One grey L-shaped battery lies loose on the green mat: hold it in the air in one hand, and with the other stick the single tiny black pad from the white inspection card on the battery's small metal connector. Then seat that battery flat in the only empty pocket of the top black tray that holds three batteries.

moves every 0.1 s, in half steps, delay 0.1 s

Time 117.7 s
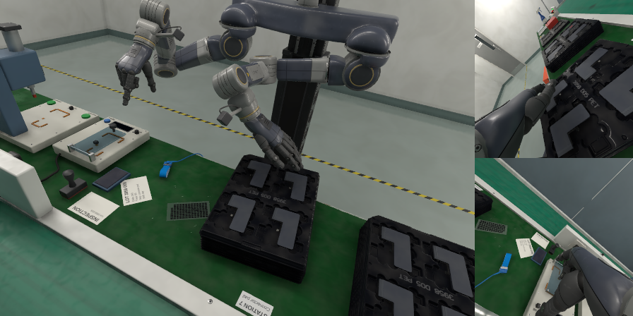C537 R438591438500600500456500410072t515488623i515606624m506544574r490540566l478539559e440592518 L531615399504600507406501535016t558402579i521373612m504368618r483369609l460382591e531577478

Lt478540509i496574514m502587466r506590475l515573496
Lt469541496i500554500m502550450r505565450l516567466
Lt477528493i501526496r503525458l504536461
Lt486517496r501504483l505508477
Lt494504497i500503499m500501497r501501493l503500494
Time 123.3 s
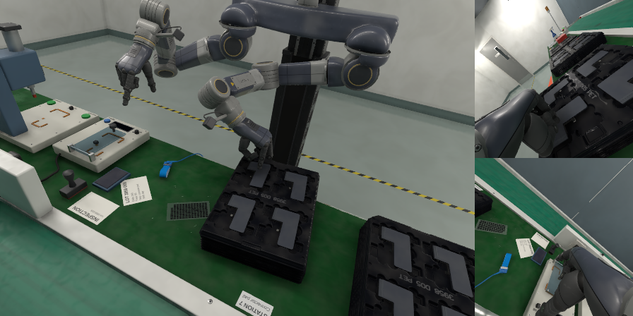C537 R438591438500600500456500410072t515488623i515606624m506544574r490540566l478539559e440592518 L529620402520598492408521534000t521456580i517450625m506457575r490460567l477462560e534583483

L526490479
L528496477
L528500477
L522502484
L517504488
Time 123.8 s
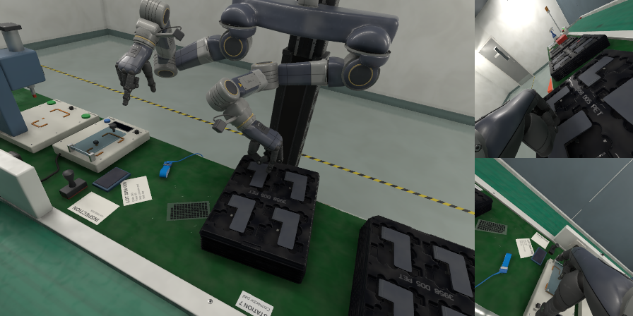C537 R438591438500600500456500410072t515488623i515606624m506544574r490540566l478539559e440592518 L535619396520598493408521534000t521456580i517452624m506457575r490460567l477462560e534584480

L511508493
L506510497
L502510502
L502508502
L500504502
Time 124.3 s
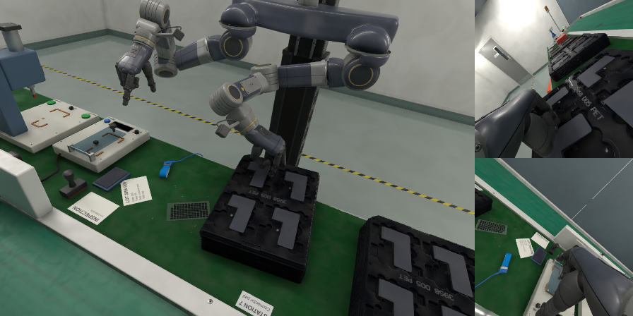C537 R438591438500600500456500410072t515488623i515606624m506544574r490540566l478539559e440592518 L537622395520598492408521534000t521456580i517452624m506457575r490460567l477462560e534586480

L498502502
L498500502
L498500502
L498498502
L498498502
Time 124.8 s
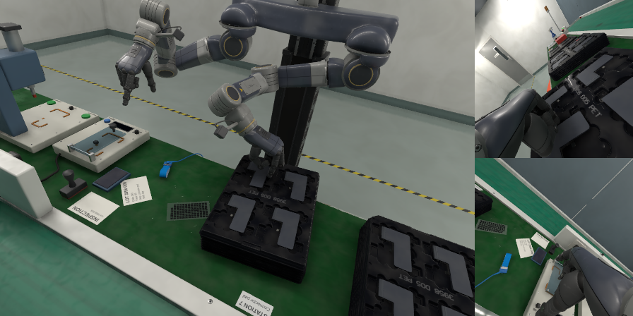C537 R438591438500600500456500410072t515488623i515606624m506544574r490540566l478539559e440592518 L535622396520598492408521534000t521456580i517452624m506457575r490460567l477462560e534586480

hold
L500500502e498494500
L498500502i499497501e496490498
Le498494498
Li500498501
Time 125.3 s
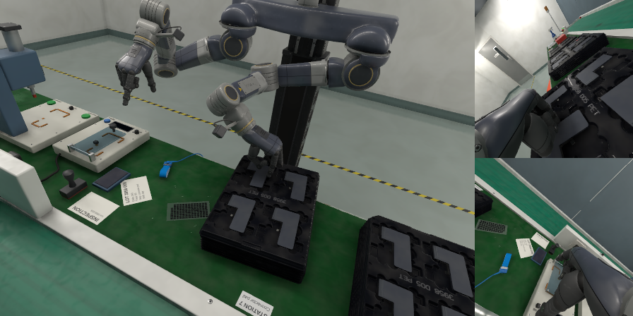C537 R438591438500600500456500410072t515488623i515606624m506544574r490540566l478539559e440592518 L535622396520598492408521534000t521456580i517450625m506457575r490460567l477462560e534584480

Li500498501
Li501503499
hold
Li500503499
Li500504499
Li500502499
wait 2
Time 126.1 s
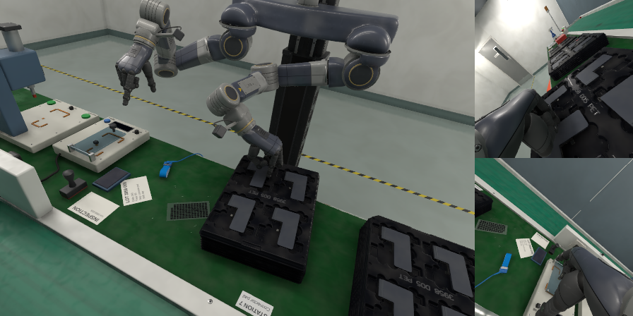C537 R438591438500600500456500410072t515488623i515606624m506544574r490540566l478539559e440592518 L535622396520598492408521534000t521456580i517452624m506457575r490460567l477462560e534584480

L500500502
L498500502
hold
L500500502
L498502502
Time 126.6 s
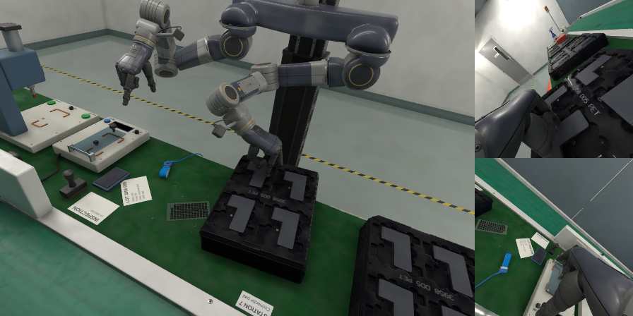C537 R438591438500600500456500410072t515488623i515606624m506544574r490540566l478539559e440592518 L534622396520598492408521534000t521456580i517453624m506457575r490460567l477462560e534584480

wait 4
Li500499500
hold
hold
L502494502i499498500
L500486502502500502500
L493478507503496506500
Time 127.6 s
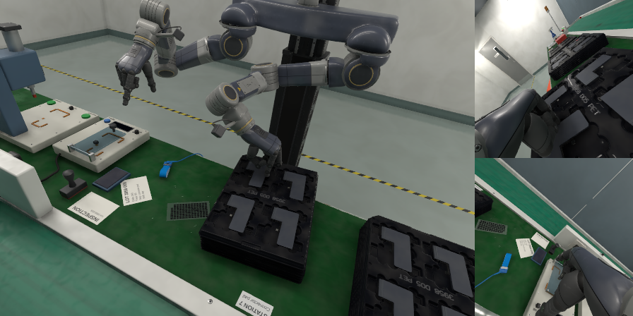C537 R438591438500600500456500410072t515488623i515606624m506544574r490540566l478539559e440592518 L534622396520598493408521534000t521456580i517454624m506457575r490460567l477462560e534584480

L489474509503494510500i500499500
L489478509503494510500
L491482507503494508500i500499500
Li500499500
Lt500499500
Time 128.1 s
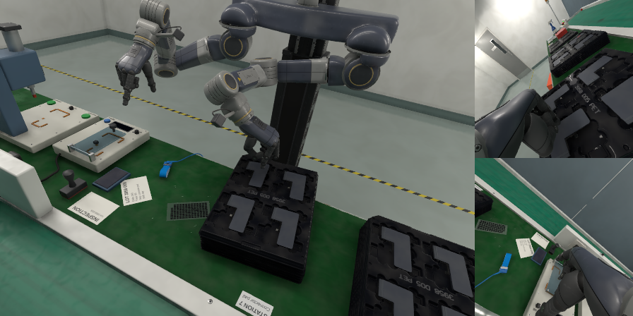C537 R438591438500600500456500410072t515488623i515606624m506544574r490540566l478539559e440592518 L530616398513599496406513530000t521457580i518455623m506457575r490460567l477462560e532579479

Li500499500
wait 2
Li500499500
Lt500499502i499496501
Lt499500515i497482505
Lt497516536i497460505l501500500
Lt495544541i497450501l501499500
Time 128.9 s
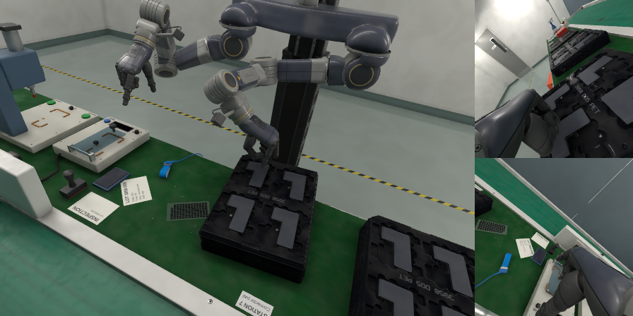C537 R438591438500600500456500410072t515488623i515606624m506544574r490540566l478539559e440592518 L530616398513599496406513530000t520458599i515437628m506457575r490460567l478462560e532579479

Lt496553525i500457496
Lt498538506
Lt499517497l501500500
hold
hold
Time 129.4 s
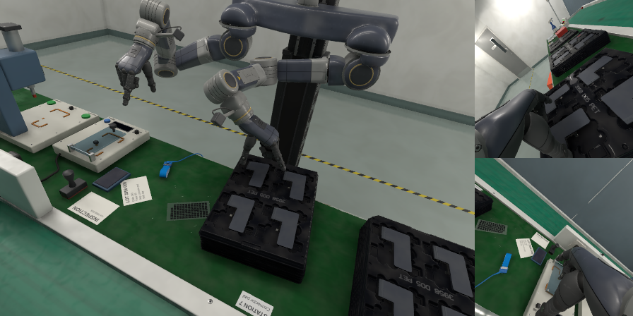C537 R438591438500600500456500410072t515488623i515606624m506544574r490540566l478539559e440592518 L530616398513599496406513530071t515511623i515395624m506457575r490460567l479461560e532579479

L502502500t500495501i500501500
L502506500t500490503i500506502m500500498r500500498l500500499
L502508502t500493501i500502501m501500500r500500499l501500500
L502506502t500495500i500508501l500500501
L502506502i500509500m500500501r500500501l500500501
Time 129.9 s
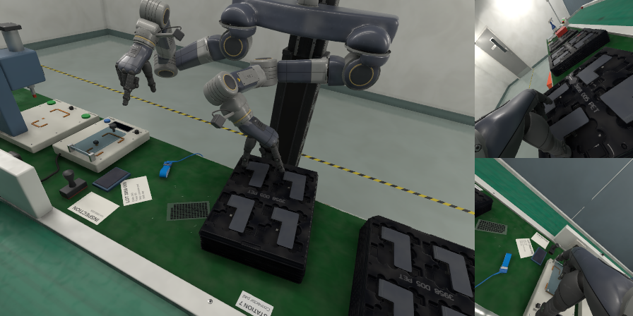C537 R438591438500600500456500410072t515488623i515606624m506544574r490540566l478539559e440592518 L530618398513599496406513530059t515503625i515401626m507457574r490460566l479461560e532580479

L502508500t500494500i500509500
L502508500t500495499i500505497
L502506500t500495499i500508489
L502506502t500493494i500505493
L504506502t500493489i500506488
